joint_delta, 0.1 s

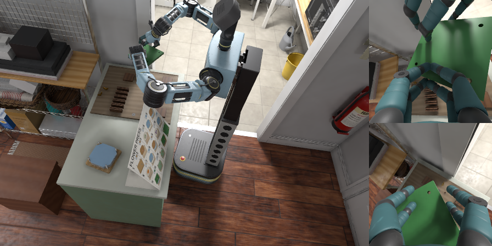R joints 96 29 -84 110 -115 102 34, 509 -92 1165, 50 -19 -85, -68 -69 -24, 60, tips 19 -38 131, 19 38 131, -19 39 131, -19 -38 131. L joints 112 45 -109 107 -70 41 -130, 518 35 1161, 28 -60 -74, -94 -3 -34, 0, tips 18 5 130, 19 -6 131, -19 -11 133, -19 -1 127. Torso joints 797. Base. Camera 45 1039 2142, 8 -56 -83, -96 -27 9

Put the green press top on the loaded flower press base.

R501492502497501502510501t500500500i500500500m500473494r500500500 L500500501506500495504501t500497499i500507497m500513495r500499500 B495509494
